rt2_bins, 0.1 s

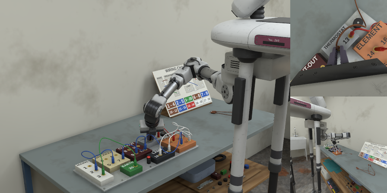R 623 137 56, 42 -31 -85, -58 -82 1, 10. Base. Camera -550 1242 772, 70 -64 -30, -68 -73 -2

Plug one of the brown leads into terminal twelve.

0 128 128 127 128 128 128 254 128 128 128
